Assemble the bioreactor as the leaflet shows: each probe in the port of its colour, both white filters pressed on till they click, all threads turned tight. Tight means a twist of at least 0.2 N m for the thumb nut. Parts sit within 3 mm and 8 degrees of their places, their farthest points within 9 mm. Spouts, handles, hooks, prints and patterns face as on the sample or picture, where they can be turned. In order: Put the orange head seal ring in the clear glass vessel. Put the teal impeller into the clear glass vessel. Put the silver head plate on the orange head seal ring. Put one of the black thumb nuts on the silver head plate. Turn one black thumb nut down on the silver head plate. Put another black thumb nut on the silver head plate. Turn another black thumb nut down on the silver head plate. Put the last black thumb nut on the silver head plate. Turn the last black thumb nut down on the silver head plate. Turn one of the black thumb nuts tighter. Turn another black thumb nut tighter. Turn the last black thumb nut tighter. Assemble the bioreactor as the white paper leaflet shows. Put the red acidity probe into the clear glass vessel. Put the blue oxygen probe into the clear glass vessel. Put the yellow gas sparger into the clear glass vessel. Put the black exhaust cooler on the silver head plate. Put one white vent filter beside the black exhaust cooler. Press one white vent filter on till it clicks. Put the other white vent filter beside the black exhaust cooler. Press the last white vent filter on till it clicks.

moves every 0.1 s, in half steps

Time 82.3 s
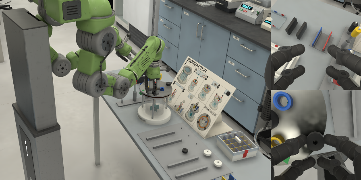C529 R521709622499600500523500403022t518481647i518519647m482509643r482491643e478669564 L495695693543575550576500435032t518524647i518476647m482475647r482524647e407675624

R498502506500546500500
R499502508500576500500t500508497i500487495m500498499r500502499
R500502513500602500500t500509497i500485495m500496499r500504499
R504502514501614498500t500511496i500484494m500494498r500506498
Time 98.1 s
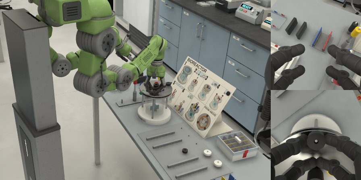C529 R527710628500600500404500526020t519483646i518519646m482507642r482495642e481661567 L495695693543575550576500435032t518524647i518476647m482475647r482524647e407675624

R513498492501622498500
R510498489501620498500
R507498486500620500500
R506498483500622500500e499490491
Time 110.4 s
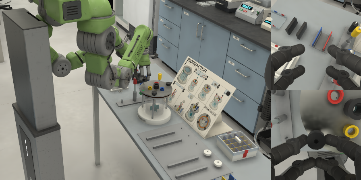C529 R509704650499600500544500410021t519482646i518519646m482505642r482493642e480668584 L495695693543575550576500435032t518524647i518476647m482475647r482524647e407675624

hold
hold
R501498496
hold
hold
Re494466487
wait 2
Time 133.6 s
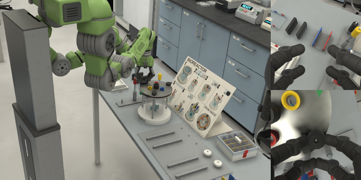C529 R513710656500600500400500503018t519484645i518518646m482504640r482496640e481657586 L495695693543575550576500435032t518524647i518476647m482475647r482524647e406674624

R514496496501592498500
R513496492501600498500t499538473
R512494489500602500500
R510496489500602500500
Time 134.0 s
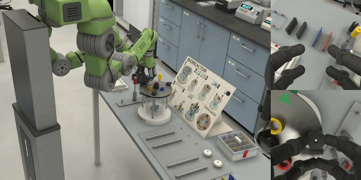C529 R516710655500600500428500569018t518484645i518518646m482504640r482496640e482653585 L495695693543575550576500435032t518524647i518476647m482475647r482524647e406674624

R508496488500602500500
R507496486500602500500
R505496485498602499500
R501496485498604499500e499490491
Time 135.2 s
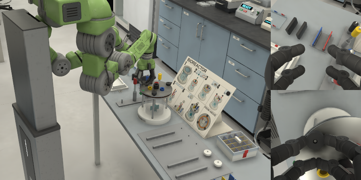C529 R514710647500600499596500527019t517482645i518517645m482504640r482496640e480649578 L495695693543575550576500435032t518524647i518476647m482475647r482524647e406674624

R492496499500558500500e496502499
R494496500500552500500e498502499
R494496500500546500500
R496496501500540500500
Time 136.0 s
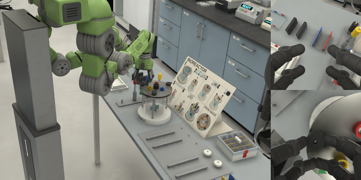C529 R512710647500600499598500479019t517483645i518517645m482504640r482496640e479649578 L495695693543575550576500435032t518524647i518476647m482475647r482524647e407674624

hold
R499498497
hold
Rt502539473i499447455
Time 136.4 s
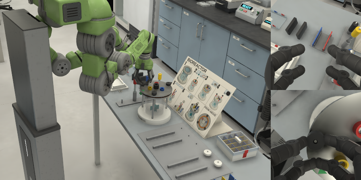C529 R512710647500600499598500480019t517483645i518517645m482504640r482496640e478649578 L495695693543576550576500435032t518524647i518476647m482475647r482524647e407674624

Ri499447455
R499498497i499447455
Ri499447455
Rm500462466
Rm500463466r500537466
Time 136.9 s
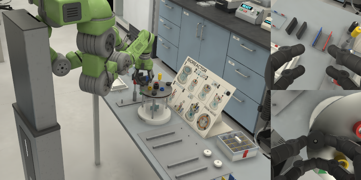C529 R512710647500600499598500480019t518483645i518517645m482504640r482496640e478649578 L495695693543575550576500435032t518524647i518476647m482475647r482524647e406674624

Rt501538475i500448458m500465468r500535468
Rt501520490i500470485m500482487r500518487
R502496501t500499500i500499500m500503500r500497500
Ri500501500m500504501r500495501
R500496500t500499500i500501500m500505501r500495501
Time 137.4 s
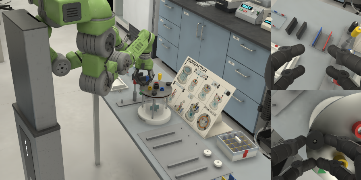C529 R512710647500600499598500480024t518479645i518519646m482508640r482492640e479649578 L495695693543575550576500435032t518524647i518476647m482475647r482524647e407674624

Rt500500499i500501500m500504501r500496501
Rt500499499i500502499m500504500r500497500
Rm500501500r500499500
Rt500499500i500502500
Ri500501500m500499500r500501500e502510501 Le502498501
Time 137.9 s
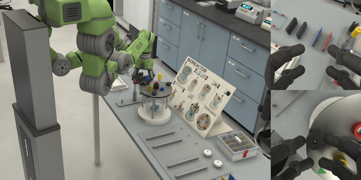C529 R512709647500600499598500479027t518478645i518521645m482511641r482489641e479649578 L495695693543576550576500435032t518524647i518476647m482475647r482524647e406674624

Rm500499500
Ri500501500m500502501r500498501
Rt500500501i500502501m500509504r500491504
R501488498m500511505r500489505
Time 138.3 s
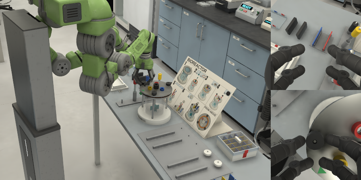C529 R512709647500600499598500479029t518478645i518522646m482513642r482487642e479650578 L495695693543576550576500435032t518524647i518476647m482475647r482524647e406674624

R501472498500498500500t501499501m500510504r500490504
R508464501500476500500t501499501i500501500
R518470502500444500500r500497501
R530482504500416500500
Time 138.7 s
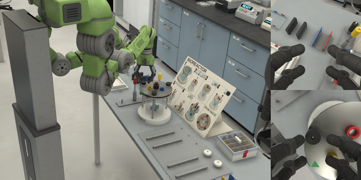C529 R514704648500600499600500498031t518477646i518524646m482523646r482477646e480648579 L495695693543575550576500435032t518524647i518476647m482475647r482524647e406674624

R539490505500398500500
R542496506500388500500m500501500
R542500506500386500500r500499500
R542500506500386500500
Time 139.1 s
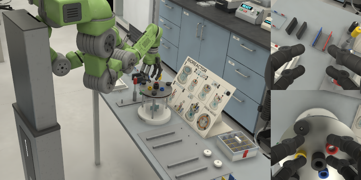C529 R523703649500600500572500569031t519477647i518524646m482523646r482477646e485649583 L495695693543576550576500435032t518524647i518476647m482475647r482524647e406674624

R542498506500384500500
R542496506502384501500
R542498506502384501500
R542498506500384500500
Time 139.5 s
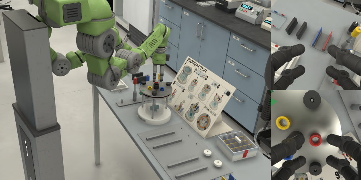C529 R532703651500600500496500600031t519477647i518524646m482524646r482476646e491651587 L495695693543575550576500435032t518524647i518476647m482475647r482524647e406674624

R542498506501384498500
R540498505501386498500
R540498505500388500500
R537500504500398500500
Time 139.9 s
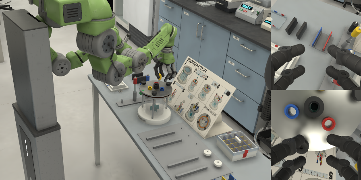C529 R541703653500600500423500564031t519477647i518524646m482524646r482476646e497651591 L495695693543575550576500435032t518524647i518476647m482475647r482524647e406674624

R531502502502414501500
R523510501503434499500
R515518501501456498500
R506526500501478498500
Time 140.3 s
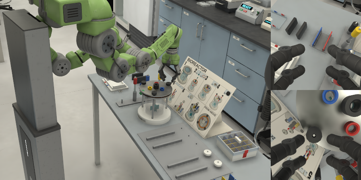C529 R547705654500600500402500520031t519477647i518524646m482524646r482476646e500652593 L495695693543575550576500435032t518524647i518476647m482475647r482524647e406674623

R501526498
R499520497
R499508497500500500500
hold
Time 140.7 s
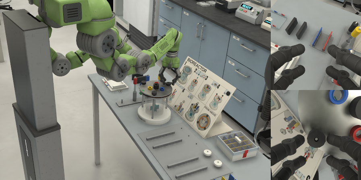C529 R547709654500600500401500516031t519477647i518524646m482524646r482476646e500654593 L495695693543575550576500435032t518524647i518476647m482475647r482524647e406674623

Re500512500
hold
hold
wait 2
Rt500503500i500497500m500498500r500503500
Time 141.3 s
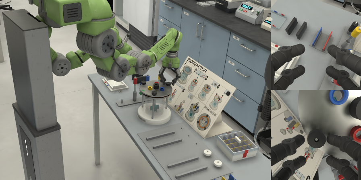C529 R547709654500600500401500516031t519477647i518524646m482524646r482476646e500655593 L495695693543575550576500435032t518524647i518476647m482475647r482524647e406674623

Rt500509500i500492500m500492500r500508500
Rt500511500i500489500m500489500r500511500
R499498497500504500500t500503499i500494499m500496499r500505499
R499498497500508500500t500518490i500470485m500475487r500526486
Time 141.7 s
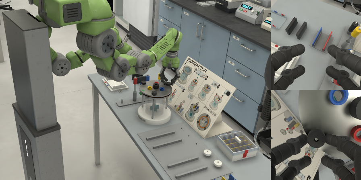C529 R547709654500600500402500518022t519482647i518520647m482515645r482486646e501655593 L495695693543575550576500435032t518524647i518476647m482475647r482524647e406674623

R501500498500516500500t500534477i500451464m500458468r500542467
R503498497500532500500t500541470i500446453m500455460r500544460
R506496496501550498500m500462467r500537467
R509496492501572498500t500542470i500445452m500460466r500539467e503496497
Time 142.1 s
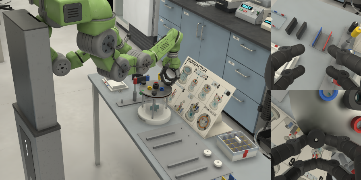C529 R548710654500600500411500545019t519484645i518518646m482505639r482496639e501654593 L495695693543576550576500435032t518524647i518476647m482475647r482524647e406674623

R510496491500590500500e505494498
R508496488500600500500t500541471e508494496
R506496487500602500500e504490495 Le502500501
R503496486500604500500
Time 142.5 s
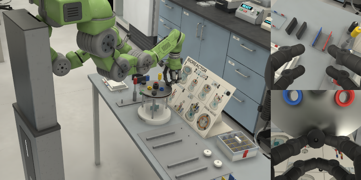C529 R551710651500600500462500593019t519484645i518518646m482505640r482496640e502653591 L495695693543575550576500435032t518524647i518476647m482475647r482524647e406674623

R501496485500602500500
R499496485500602500500
R494496485501602498500
R492496487501604498500
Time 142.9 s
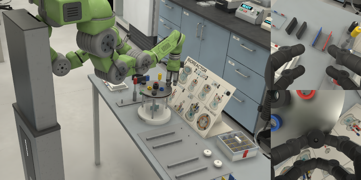C529 R550710647501600500535500594018t519484645i518518646m482505640r482496640e501652589 L495695693543575550576500435032t518524647i518476647m482475647r482524647e406674623

R491496489500604500500
R488496492500604500500
R487496494500602500500
R487496495500602500500e493494496
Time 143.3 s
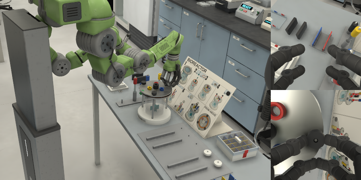C529 R548710645500600499589500545019t518483645i518518645m482505640r482496640e499650586 L495695693543575550576500435032t518524647i518476647m482475647r482524647e406674624

R485496499500602500500
R487496502500590500500
R489496502501576498500
R490496503503566499500
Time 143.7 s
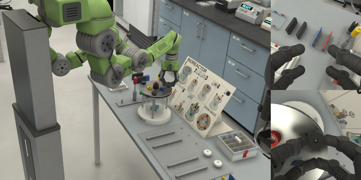C529 R545710645500600499599500486019t518483645i518518645m482505640r482496640e497648586 L495695693543575550576500435032t518524647i518476647m482475647r482524647e406674624

R492496504502558501500
R494496504500552500500
R496496505500546500500e499498504
R496496505501540498500e499510502 Le502504501
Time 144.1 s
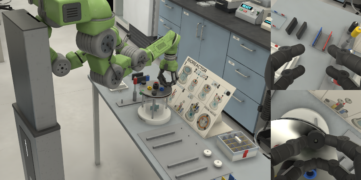C529 R544710645500600499588500452019t518483645i518518645m482505640r482496640e496647585 L495695693543575550576500435032t518524647i518476647m482475647r482524647e407674624

R497496503501534498500
R499496502502522501500
hold
R502496501
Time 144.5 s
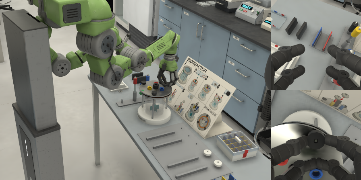C529 R543710646499600500581500441019t517483645i518518645m482505640r482496640e496648585 L495695693543575550576500435032t518524647i518476647m482475647r482524647e407675624

hold
R499498497500500500500
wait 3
R499498497500500500500
hold
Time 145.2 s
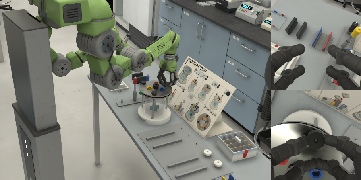C529 R543710646499600499581500442019t518483645i518518645m482505640r482496640e496648585 L495695693543575550576500435032t518524647i518476647m482475647r482524647e407675624

Rm500461465r500538466
Rm500462465r500537466
Rt501540473i500446456m500464468r500536468
R500498500t501522490i500468484m500481487r500518487
R502496501501502498500t500499500i500499500m500503500r500497500
R502496501i500501500m500504500r500496500
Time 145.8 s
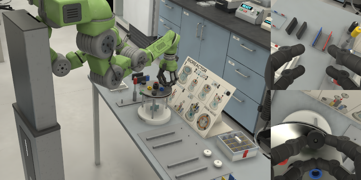C529 R543709646500600499581500442022t518481646i518519646m482507640r482494640e496648585 L495695693543575550576500435032t518524647i518476647m482475647r482524647e406675624

Rt500499500i500501500m500505501r500495501
Rt500499500i500501500m500504501r500496501
Rt500498500i500502500m500504501r500496501
Rt500498499i500503499m500502500r500498500
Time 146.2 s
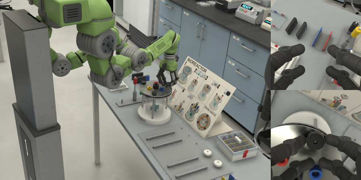C529 R544709646500600499581500441027t518479646i518521646m482512641r482489641e496647585 L495695693543576550576500435032t518524647i518476647m482475647r482524647e407675624

Ri500502500
Rm500504502r500496502
Rt501500501m500508504r500491504
Rt501499501m500510504r500490504
Ri500501500m500508503r500491503
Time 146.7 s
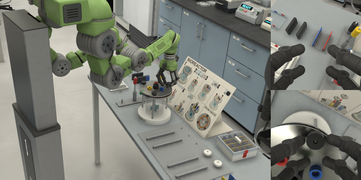C529 R544709646500600499581500441029t518478646i518523646m482519644r482482644e496647585 L495695693543575550576500435032t518524647i518476647m482475647r482524647e406675624

R499488497t500499501m500505502r500494503
R499472497500498500500
R496466494500476500500r500499501
R489470490500444500500
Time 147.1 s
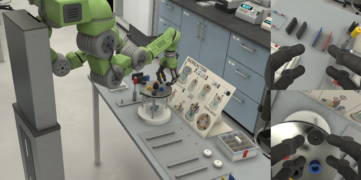C529 R543705646500600499585500447031t518477647i518524646m482523646r482476647e496646585 L495695693543576550576500435032t518524647i518476647m482475647r482524647e406675624

R484480486500414500500
R481492483500396500500
R479498480499388502500e489530488 Le502498501
R481498481499386502500
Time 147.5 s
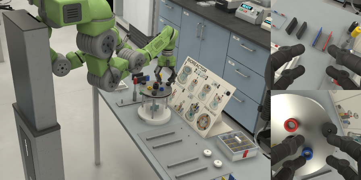C529 R540703643500600500599500515031t518477647i518524646m482523646r482476647e493650582 L495695693543576550576500435032t518524647i518476647m482475647r482524647e406674624

R481498481499384502500
R481498483500384500500
R481500483500386500500
R481500481499386502500
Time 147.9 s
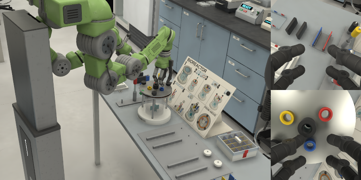C529 R536703639501600500555500583031t518477647i518524646m482523646r482476647e490655579 L495695693543576550576500435032t518524647i518476647m482475647r482524647e406674624

R481498481499384502500
R481500483500384500500
R481500483500384500500
R481500481498386499500
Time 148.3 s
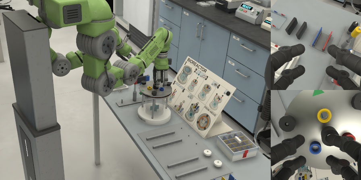C529 R532703636501600500474500597031t518477647i518524646m482523646r482476647e487660576 L495695693543576550576500435032t518524647i518476647m482475647r482524647e406674624

R479498480498386499500e490508486
R479498482499386502500e486498485 Le502502501
R481498483499384502500e489498483
R481500481500384500500e489502483
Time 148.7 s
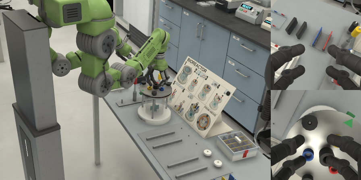C529 R528703632500600500411500545031t518477647i518524646m482523646r482476647e484661572 L495695693543575550576500435032t518524647i518476647m482475647r482524647e406674624

R481498483500384500500e485498482 Le502498501
R479500482500386500500
R481502483500396500500
R484506484500408500500
